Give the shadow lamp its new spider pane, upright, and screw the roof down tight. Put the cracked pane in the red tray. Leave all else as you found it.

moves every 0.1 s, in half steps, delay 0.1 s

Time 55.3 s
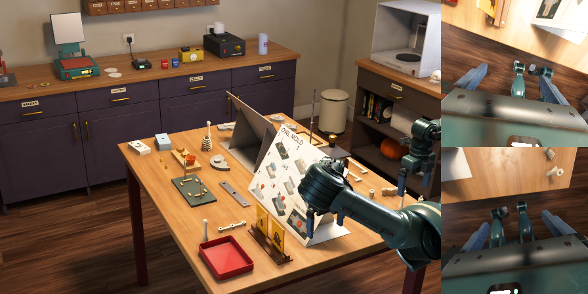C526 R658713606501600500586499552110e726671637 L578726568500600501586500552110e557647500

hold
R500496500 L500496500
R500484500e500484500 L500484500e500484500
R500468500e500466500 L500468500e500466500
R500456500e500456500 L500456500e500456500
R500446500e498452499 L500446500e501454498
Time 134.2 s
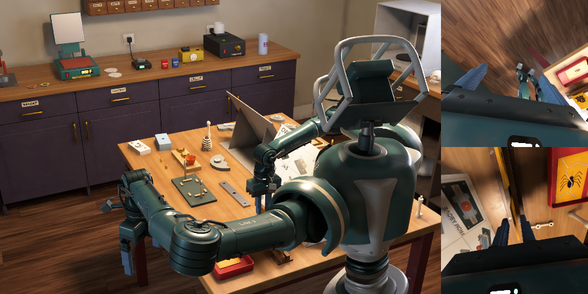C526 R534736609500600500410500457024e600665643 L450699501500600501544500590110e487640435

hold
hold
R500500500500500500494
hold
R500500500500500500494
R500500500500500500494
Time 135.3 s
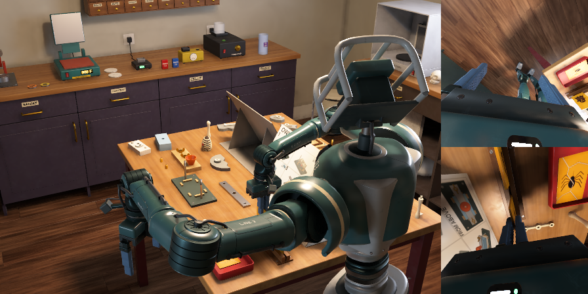C526 R534736609500600500410500457006e600665643 L450699501500600501544500590110e487640435

hold
hold
hold
R498484498498498500504
R498466500
R498444500500500502500
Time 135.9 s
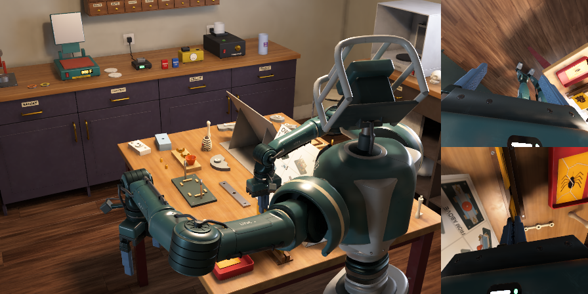C526 R534733609501600500410501456003e599664643 L450699501500600501544500590110e487640435

R498428502
R504412509
R510402520e522446504
R520406532e537452507
R530410544e548462507
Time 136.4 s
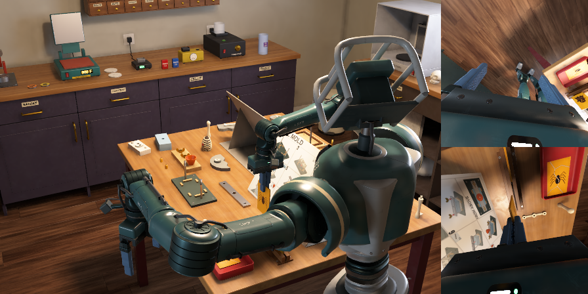C526 R536712611500600500410500456003e603655644 L450699501500600501544500590110e487640435

R539416554
R544424559
R543426561
R543424561
R544424559
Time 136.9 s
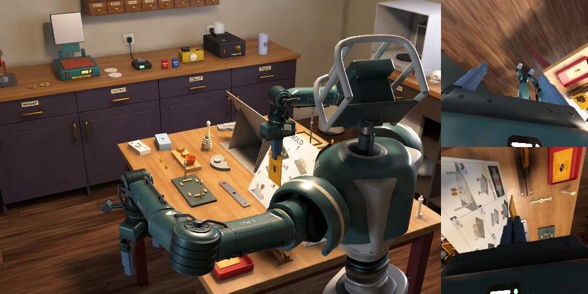C526 R548688628500600499410499456003e621646646 L450699501500600501544500590110e487640435

R545424562
R545430562
R547434564e536480493
R550442571500502498500e539474489
R553450575e539472487
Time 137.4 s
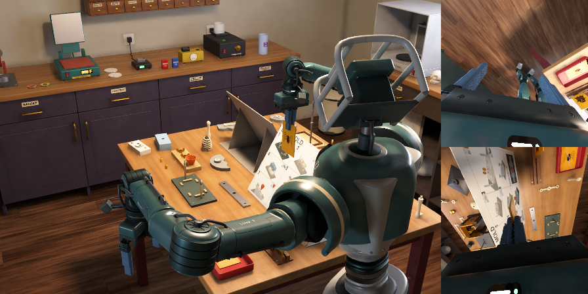C526 R561669645500600499410499456003e632640644 L450699501500600501544500590110e487640435

R556462580498500498500e535478488
R557472584e533480488
R559484588498500498500e526488491
R558492590498500498500e518490493
R559500588498500498500e511496496
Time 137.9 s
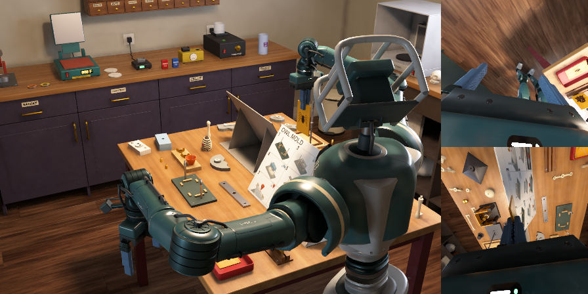C526 R575662665501600497410499456003e639636641 L450699501500600501544500590110e487640435

R559506588498500498500e502500500
R557518586497500495500
R553534583
R549552576498500498500
R544568567498500498500
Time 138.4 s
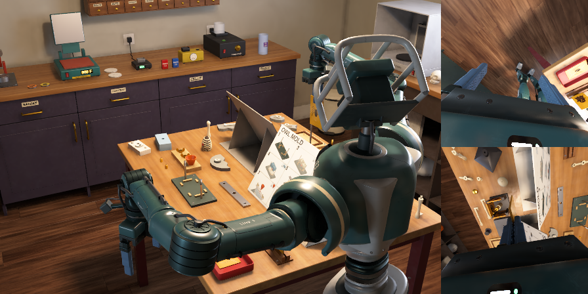C526 R590667688503600493410499456003e639637641 L450699501500600501544500590110e487640435

R539582560
R531588549500500498500
R520596532
R511598516
R505584505500500500500
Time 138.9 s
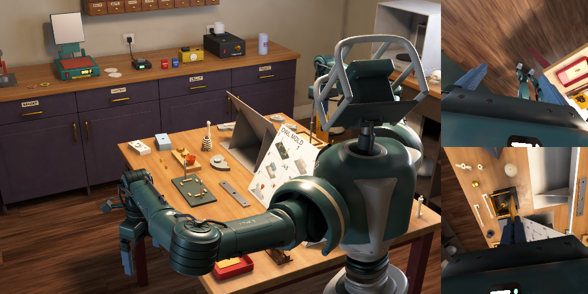C526 R598690701504600492410500456003e638645644 L450699501500600501544500590110e487640435

R500560500
R498540498
R500524498
R500512500
R500504500
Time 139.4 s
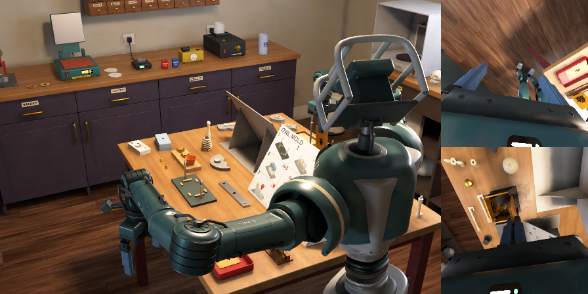C526 R599703702503600492410500457003e640650644 L450699501500600501544500590110e487640435

hold
hold
R500502498
R503504494
R503506493
R503508494500502500500
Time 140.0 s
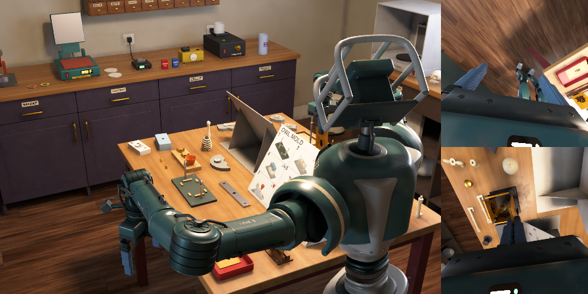C526 R599704701504600492410500456003e640650644 L450699501500600501544500590110e487640435

R502510498
R500512500
R500512500
R500510500
R500510500
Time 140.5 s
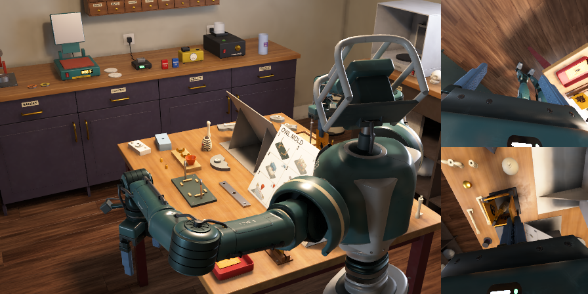C526 R599707700504600492410500457003e642652644 L450699501500600501544500590110e487640435

R500510500
R500508502
R497504506
R497506504
R498508502
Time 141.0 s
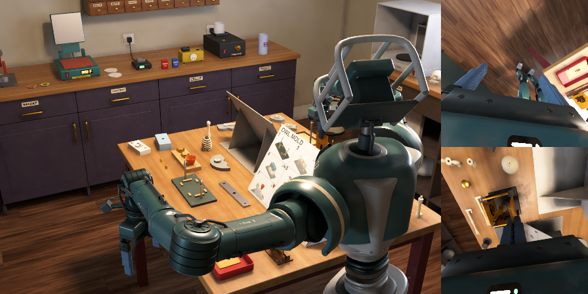C526 R599709701504600492410500457003e641652644 L450699501500600501544500590110e487640435

R500510500
R500506500502500500500
hold
hold
R500506498504500501500
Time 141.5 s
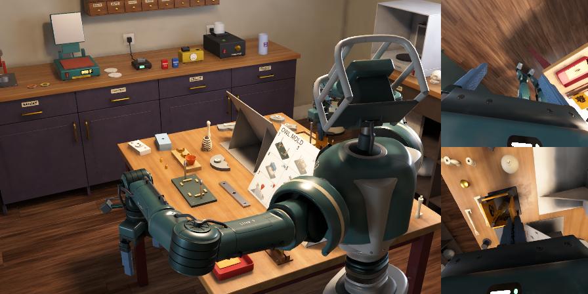C526 R599710701504600492410500457003e641653644 L450699501500600501544500590110e487640435

R503514494507500503500
R506524491511498506500
R504532489511498506500
R503546493e518506493
R501560496502500502500
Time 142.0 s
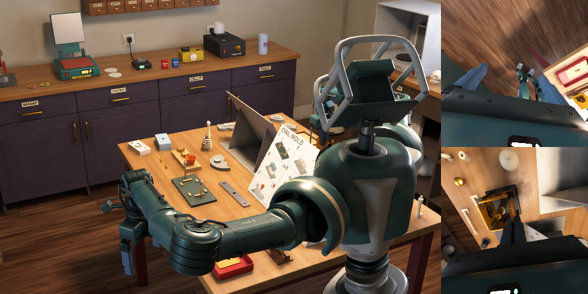C526 R600718699500600501410501457003e648655642 L450699501500600501544500590110e487640435

R500562498
R500560498
R501550496
R501534496
R501518496
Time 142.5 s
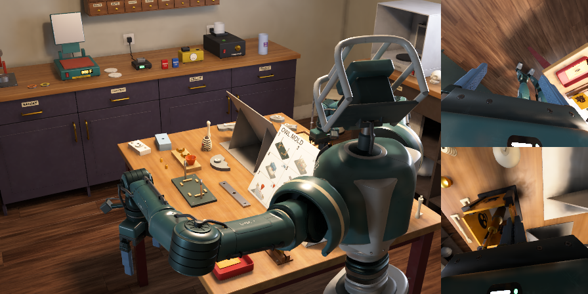C526 R600732699499600501409500458003e647658642 L450699501500600501544500590110e487640435

hold
hold
R500500500500500500500
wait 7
R500500500500500500540
R500500500500500500540
R500500500500500500540
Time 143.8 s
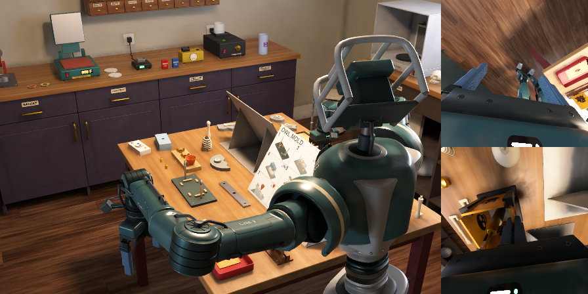C526 R600732699499600501409500458008e647658642 L450699501500600501544500590110e487640435

hold
hold
hold
hold
hold
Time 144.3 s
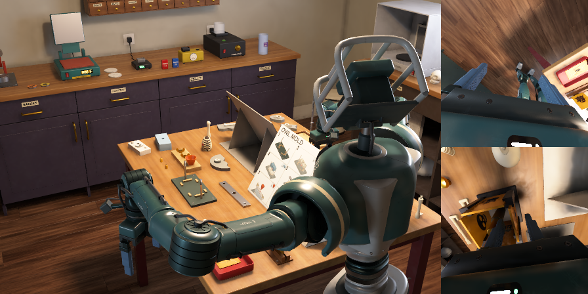C526 R600732699499600501409500458044e647658642 L450699501500600501544500590110e487640435

hold
R500490500
R500474498498498498500
R498456498
R498440498
R498446498500498500500
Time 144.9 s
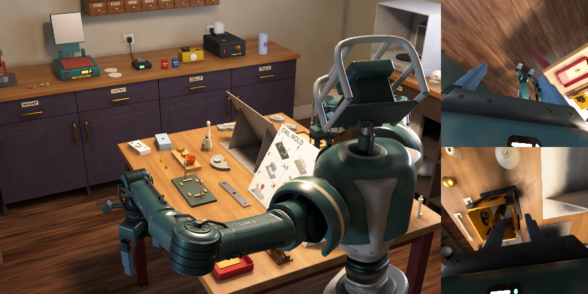C526 R600723699500600500410500457044e648656642 L450699501500600501544500590110e487640435

R501466496500492500500
R502484490500486500500
R503490482500482500500
R508496459498476500500
R513502433498470500500
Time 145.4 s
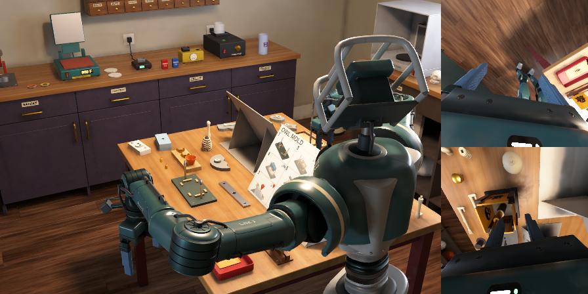C526 R601718694500600500417500444044e653655640 L450699501500600501544500590110e487640435

R520512416500468500500
R528522406500468502500
R534528405498472502500
R538532405498474500500
R544534409498474500500
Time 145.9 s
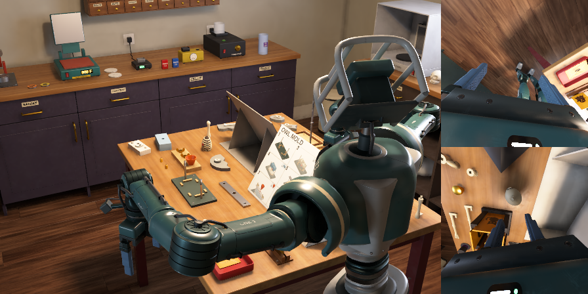C526 R609724670500600501436501423044e672660628 L450699501500600501544500590110e487640435

R551534414498474500500e561522438
R560534418498474500500e562524428
R567534427498474500500e560522422
R575530439498476500500
R578526452498478500500
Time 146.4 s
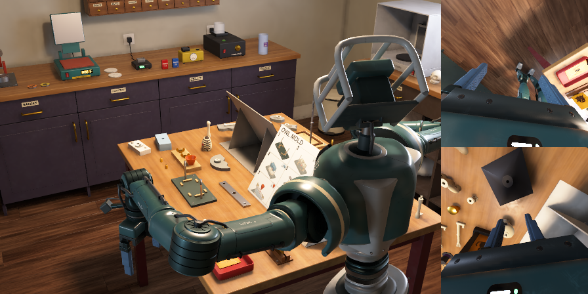C526 R624733651500600500454501411044e685665612 L450699501500600501544500590110e487640435

R568518466500482500500
R550512481500486500500e522502449
R530506491e509504473
R513504498498498500500e504502491
hold
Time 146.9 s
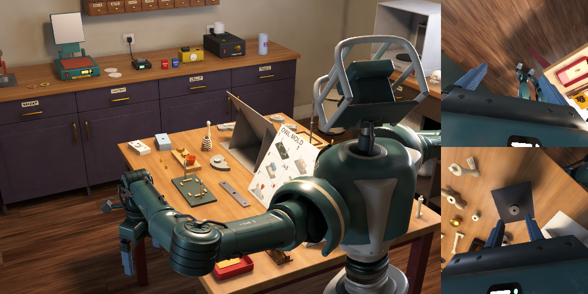C526 R637737644500600500466500406044e694665596 L450699501500600501544500590110e487640435

hold
R498502500500500498494
R500516500
R500534498
R500554498
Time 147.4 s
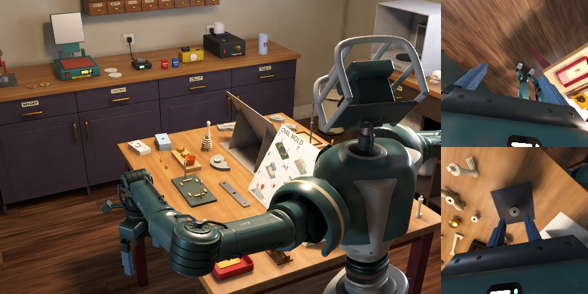C526 R637739644501600500466500406038e693665597 L450699501500600501544500590110e487640435

R500562500e492502519
R500554500e493508515
R500538500
R500520498
hold
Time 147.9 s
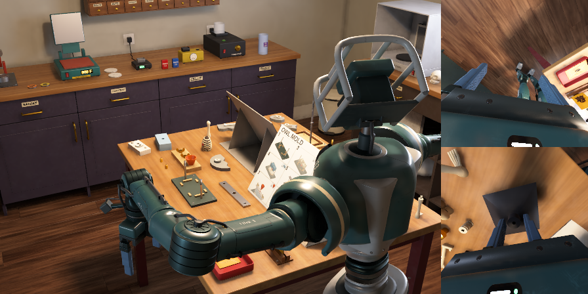C526 R637752644501600500466500406038e691666601 L450699501500600501544500590110e487640435

hold
hold
R500500500500498500492
hold
R500500502500500500492
R500500500500500500492
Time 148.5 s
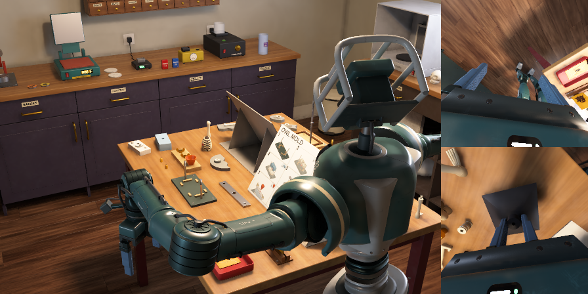C526 R637752644501600500466500406029e691666601 L450699501500600501544500590110e487640435

hold
R500500500500500500492
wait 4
R500492500
R500482500
R500472500
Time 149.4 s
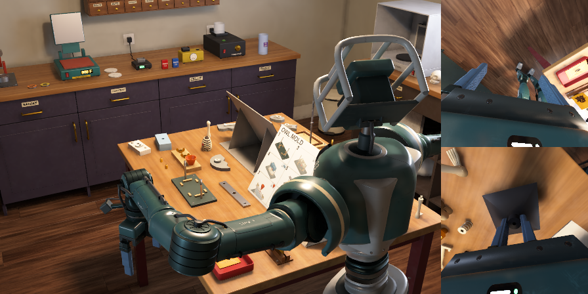C526 R637752644501600500466500406026e691666601 L450699501500600501544500590110e487640435

R500460500
R497434504500492500500e510502478
R496410509500484502500e508502479
R492398521502478502500e504500491
R488400530502476500500e496498511
